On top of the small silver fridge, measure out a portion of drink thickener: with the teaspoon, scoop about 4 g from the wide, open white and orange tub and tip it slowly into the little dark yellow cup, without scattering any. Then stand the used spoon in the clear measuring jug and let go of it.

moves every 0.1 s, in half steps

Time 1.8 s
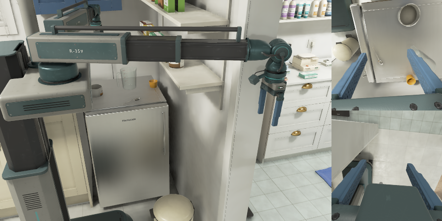C528 R588627470500600500523500403080e563564473 L392627694500600500476500597080e390564670

R499498498 L499498498500500500460
L503498500502492499460
L510498500502478496460
L520498500504460492500
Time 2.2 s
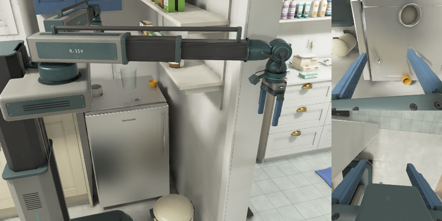C528 R588627470500600500523500403080e563564473 L394627694502600501465500593079e390564669

L530496502505446491500
L534496501506438488460
L535496503505436486467
L534494501503434485500
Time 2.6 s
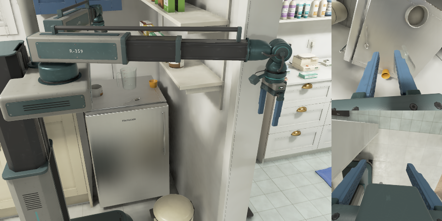C528 R588627470500600500523500403080e563564473 L401626695509599507426502567025e393564666

L534494501502434483500
L533494500499436483500
L534492499498436481500
L536492500497436480500
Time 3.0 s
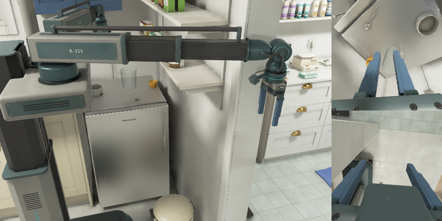C528 R588627470500600500523500403080e563564473 L409625695517598513404513524024e395564663

L533492500495438481500
L533490500494438479500
L533490497493438478500
L533488497492438476500
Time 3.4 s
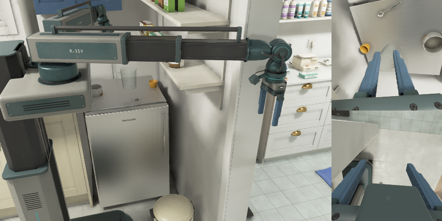C528 R588627470500600500523500403080e563564473 L416624695523596517405526483024e397564660

L532488498490438477500
L532488498489438476500
L530488497488440474500
L530486497485440474500
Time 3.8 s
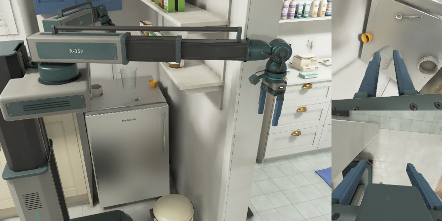C528 R588627470500600500523500403080e563564473 L424622695532592522433539436024e399564657

L530486497485440474500
L529486495485442474500
L529486495483442472500
L529484495481442472500
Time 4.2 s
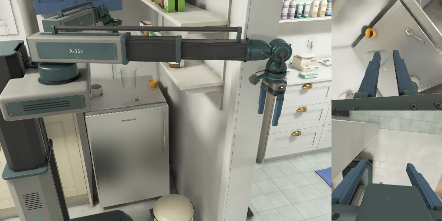C528 R588627470500600500523500403080e563564473 L431619694539588527476538411024e401564654

L528484496479444470500
L526484495478444469500
L526484495478444469500
L528484493477446470500
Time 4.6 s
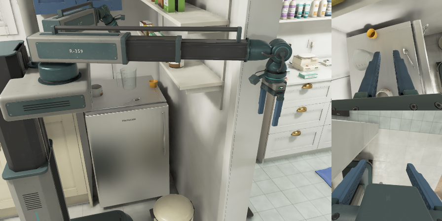C528 R588627470500600500523500403080e563564473 L438616693546583531523522405024e402564650

L528482493475448468500
L521484494478454472500
L514488495483466478500
L508492497490480487500
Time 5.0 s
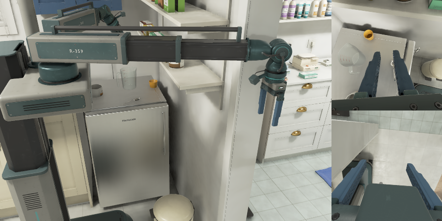C528 R588627470500600500523500403080e563564473 L442614692551579533553501415024e404564648

L502494499496492495500
hold
hold
L499498498
R497502500 L499502498
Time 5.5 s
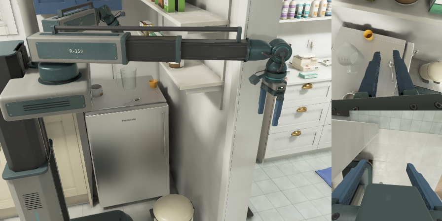C528 R588627470500600500523500403080e563564473 L443614692551579533554500416024e404564647

R497508500e500510500 L497508500e500510500
R497516500e500518500 L497516500e500518500
R497522500e500526500 L497522500e500526500
R499530498e500532500 L499528498e500532500
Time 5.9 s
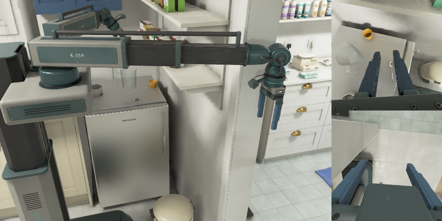C528 R587631470500600500523500403080e563568473 L442618692551579533554500416024e404568647

R499536498e500538500 L499536498e500538500
R499542498e500542500 L499542498e501542502
R497548500e500544500 L497548500e502544503
R497554500e500544500 L497552500e504544505
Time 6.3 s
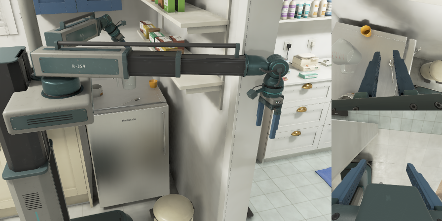C528 R588640470500600500523500403080e563577473 L443627692551579533554500416024e404577648

R497554500e500544500 L497554500e504544505
R499556498e500544500 L499552498e502544503
R499554498e500544500 L499548498e500544500
R499554498e500544500 L497548500e500544500
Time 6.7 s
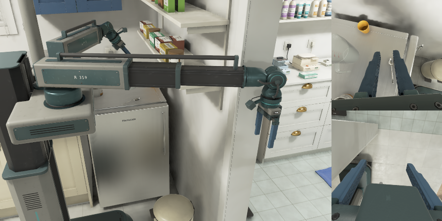C528 R588651470500600500523500403080e563587473 L443638692550580532554500416024e405587648

R497554500e500544500 L497548500e500544500
R497554500e500544500 L497548500e500544500
R497554500e500544500 L499548498e500544500
R499554498e500544500 L499548498e500544500
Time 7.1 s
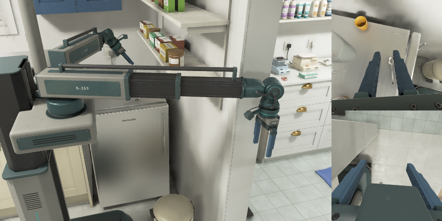C528 R587661470500600500523500403080e563597473 L443648692550580533554500416024e404597648

R499554498e500544500 L497548500e500544500
R497554500e500544500 L497548500e501544502
R497554500e500544500 L497550500e501544502
R499556498e500544500 L499550498502500496500e501544502
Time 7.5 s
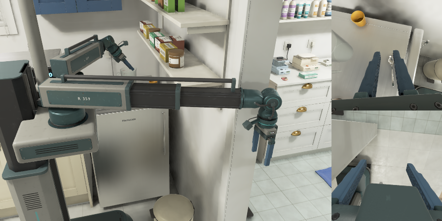C528 R587671470500600500523500403080e563607473 L442658692550580532554500416024e404607648

R499556498e500544500 L499550498e501544502
R497554500e500544500 L499546498e500544500
R497554500e500544500 L497548500e500544500
R500554500e500544500 L497548500e500544500
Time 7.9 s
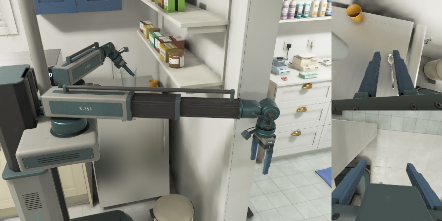C528 R587680469500600500523500403080e563617473 L443667692550580532554500416024e404617648

R500554500e500544500 L497548500e500544500
R497552500e500544500 L497548500e500544500
R497554500e498544501 L499550498e501544502
R499554498e500544500 L499548498e503544500
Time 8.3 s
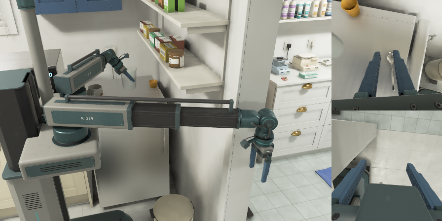C528 R587691470500600500523500403080e563627473 L443678692550580532554500416024e404627648

R499554498e500544500 L499548498e501544502
R497554500e500544500 L497550500e501544502
R497554500e500544500 L497548500e501544502
R499554498e500544500 L497548500e501544502
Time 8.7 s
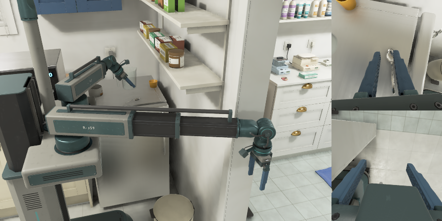C528 R587701470500600500523500403080e563637473 L442688692550580532554500416024e404637648

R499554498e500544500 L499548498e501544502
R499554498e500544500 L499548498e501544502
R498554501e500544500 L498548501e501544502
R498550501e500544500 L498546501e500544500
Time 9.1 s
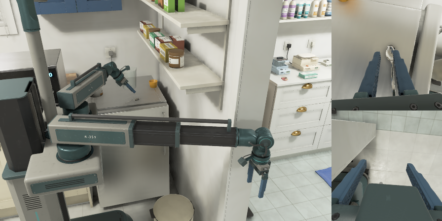C528 R587711470500600500523500403080e563647473 L442698692550580533554500416024e404647648

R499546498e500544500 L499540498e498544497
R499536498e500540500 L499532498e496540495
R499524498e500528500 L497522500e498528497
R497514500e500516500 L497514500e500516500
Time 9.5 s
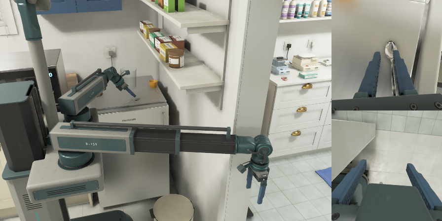C528 R588718469500600500523500403080e563655473 L442705692551579533554500416024e404655648

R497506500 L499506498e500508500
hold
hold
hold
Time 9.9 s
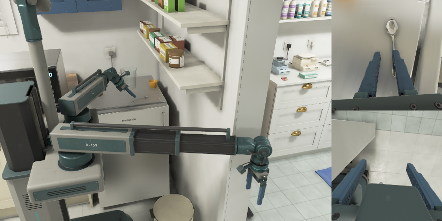C528 R587719469500600500523500403080e563656473 L443706692551579533554500416024e404656647

hold
hold
L519494495502504499496
L535492493502508496500
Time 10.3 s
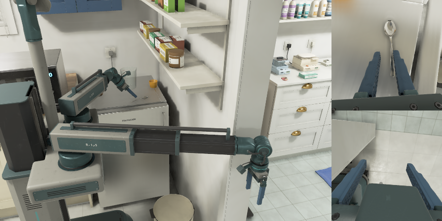C528 R587719469500600500523500403080e563656473 L444705692552579533553500415024e405656647

L526492495
hold
L499496498
hold
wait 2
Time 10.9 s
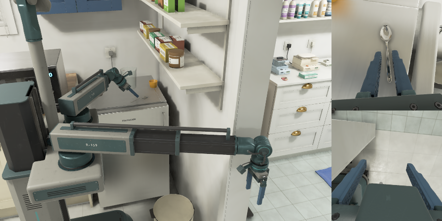C528 R587719470500600500523500403080e563656473 L448705691554578532551500414020e406656647

R500502500 L499502498
R500514500e500518500 L499516498e500518500
R499530498e500532500 L499530498e500532500
R497534500e499538498 L500534500e500538500
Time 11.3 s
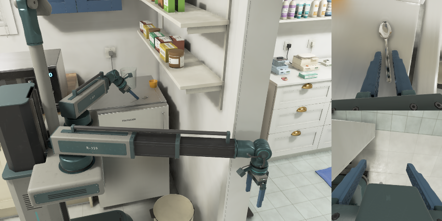C528 R588722470500600500523500403080e563660473 L448709691554578532551500414020e407660647

R497526500e500530500 L498526501e500530500
L497510500
hold
R499496498
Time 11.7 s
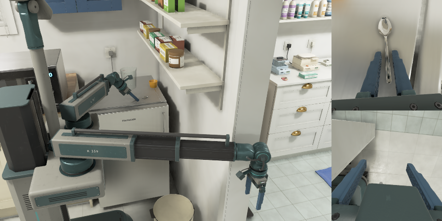C528 R587726470500600500523500403080e563663473 L448712691554578532551500414020e407663647

hold
hold
L499498498502500499497
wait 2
L498498501
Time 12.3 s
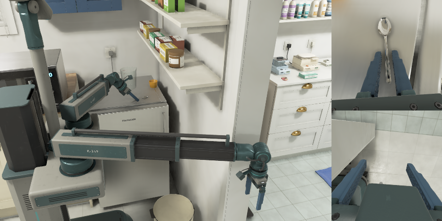C528 R587726469500600500523500403080e563663473 L448712691554578532551500414017e406663647

L498498501500500500497
hold
L499498498500500500497
hold
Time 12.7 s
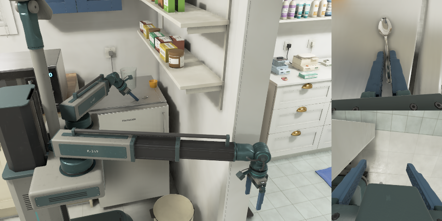C528 R587726469500600500523500403080e563663473 L448712691554578532551500414011e407663647

L499498498500500500497
hold
L497498500500500500497
hold
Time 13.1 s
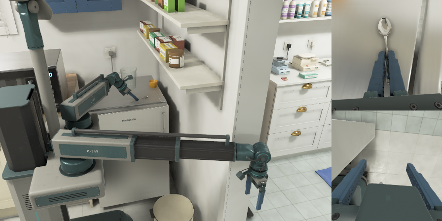C528 R587726469500600500523500403080e563663473 L448712691554578532551500414007e407663647

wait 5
L497496500
hold
hold
hold
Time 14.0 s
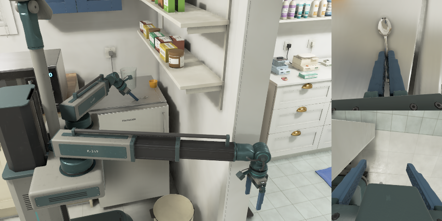C528 R587726469500600500523500403080e563663473 L447712691554578532551500414006e406663647

R500492500 L499492498
R500482500e500484500 L499482498e498484501
R497466500e500470500 L497468500e498470501
R497452500e498460501 L497454500e497460500
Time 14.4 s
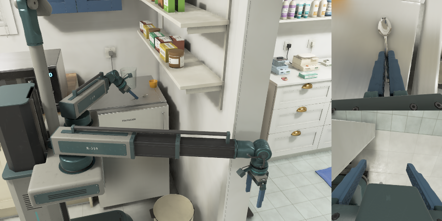C528 R587722470500600500523500403080e563660473 L447708691554578532551500414006e406660647

R497442500e500456500 L497442500e495456496
R499440498e500456500 L499440498e495456496
R499442498e500456500 L500444500e496456498
R500440500e500456500 L500444500e497456500
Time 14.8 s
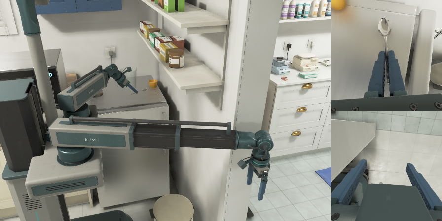C528 R587711469500600500523500403080e563650473 L448697691555577533551500414006e406650647

R498440501e500456500 L497446500e497456500
R497440500e500456500 L497446500e497456500
R499440498e500456500 L499446498e498456501
R499448498e500456500 L499454498e502456503
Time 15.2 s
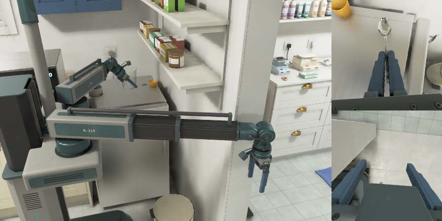C528 R588701470500600500523500403080e563640473 L447687691555577533551500414006e406640647

R499462498e500464500 L497468500e505464506
R497480500 L498484501
hold
hold
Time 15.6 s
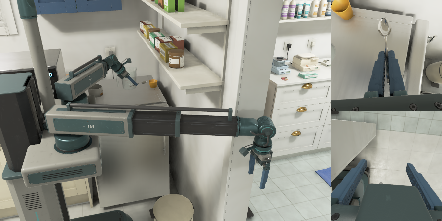C528 R587698470500600500523500403080e563635473 L447684691554578532551500414006e406635647

L499498498
hold
L499498496500504500500
L506498485500514500500
L512498470500526500500
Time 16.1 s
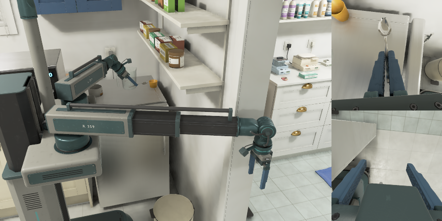C528 R587698470500600500523500403080e563635473 L449684689556578528545500411006e406635648

L519498452500542500500
L518498438500554500500
L511500433500558500500
L503500432498558501500
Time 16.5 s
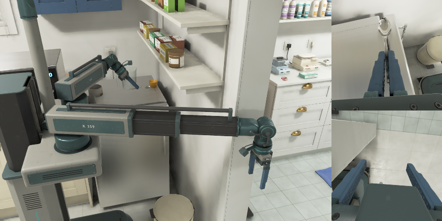C528 R587698470500600500523500403080e563635473 L452684678562578508512501401006e406635649

L494500431498558501500
L487500431500558500500
L480500435500558500500
L472500438498558501500
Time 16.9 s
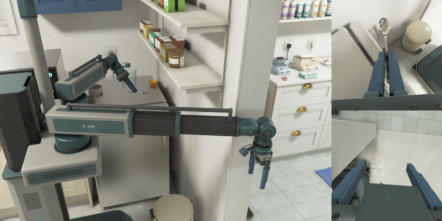C528 R587698470500600500523500403080e563635473 L449685661557579478464501407006e406635651

L462500441498556501500
L454500447501556502500
L446504456502558503500
L440510468506556508500
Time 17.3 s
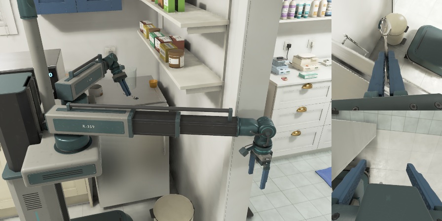C528 R587698470500600500523500403080e563635473 L440686651544580460432501427006e406635653

L430520488513554510500
L424526506518552514500
L426526519521552514500
L431522526520554510500
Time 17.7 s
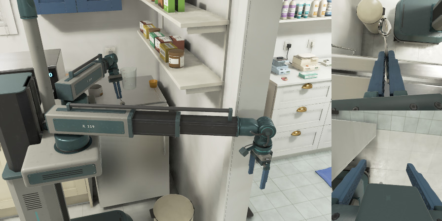C528 R587698470500600500523500403080e563635473 L423691653517589458407501464006e406635655

L437516526518556506500
L443512524514556505500
L446506519508556501500
L450500514503558500500
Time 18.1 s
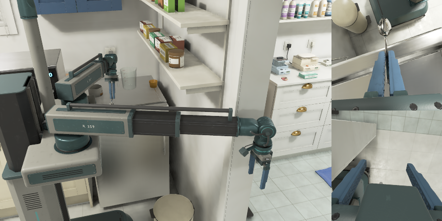C528 R587698470500600500523500403080e563635473 L411693657499593463400501506006e405635657

L451498515501558502500
L452498520501558502500
L453498524500558500500
L452498527500558500500
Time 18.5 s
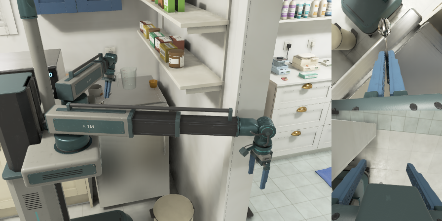C528 R587698470500600500523500403080e563635473 L401693662483593467412501548006e405635659

L451494525498558504500
L447490523493556508500
L442484523489556511500
L436478525487554515500
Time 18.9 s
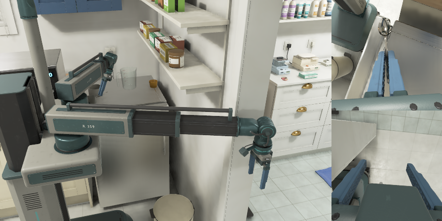C528 R587698470500600500523500403080e563635473 L389691668464589473440500580006e405635661

L432474530489554519500
L437474539492554519500
L455482556495554514500
L473492569499556506500
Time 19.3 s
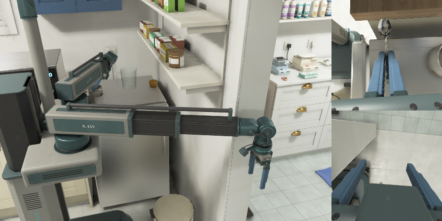C528 R587698470500600500523500403080e563635473 L378687678446583487476500597006e405635662

L486498577500558500500
L495498578502558499500
L502500577502558499500
L511500575502558499500
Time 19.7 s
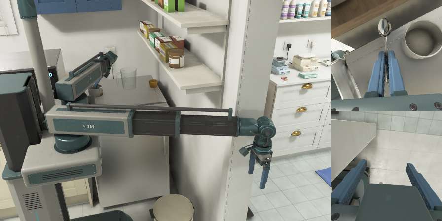C528 R587698470500600500523500403080e563635473 L377688695446584511520500598006e405635664

L518498572502558499500
L522498567502556499500
L521498552502546499500
L517498535500532500500
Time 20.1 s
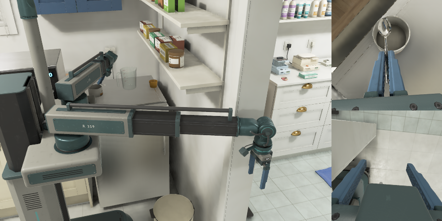C528 R587698470500600500523500403080e563635473 L382688708454584530554500584006e405635666

L509498515500516500500
hold
L497498500
L497498500
L499500498500500497500
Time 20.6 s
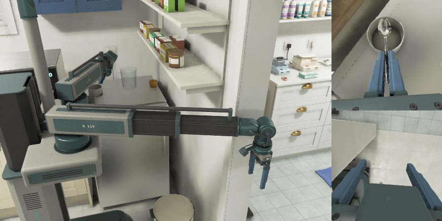C528 R587698470500600500523500403080e563635473 L383688710455584532558500581006e405635666

L497506500500498490500
L496514501501498482500
L494518502502498473500
L493520501503496468500
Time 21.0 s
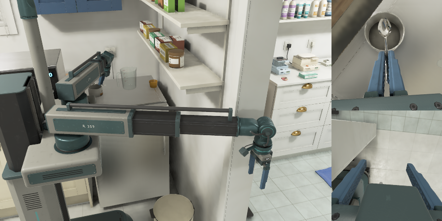C528 R587698470500600500523500403080e563635473 L383690710464588531557494582006e399635666

L494518502503494465500
L494514502503492465500
L494508502503490465500
L496502501506490465500
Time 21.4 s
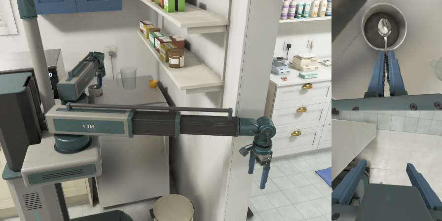C528 R587698470500600500523500403080e563635473 L381694711486594532549479585006e387635666

L496498501506490465500
L496494501504488466500
L497492502504486466500
L498488501501486466500
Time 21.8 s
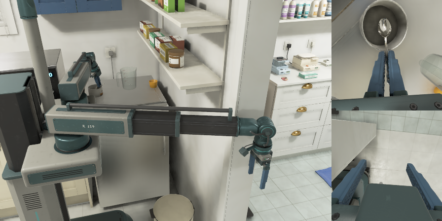C528 R587698470500600500523500403080e563635473 L381694711508594535534465587006e376635665

L497486500500484467500
L499486498497486467500
L500488497491492469500
L500492497483498472500
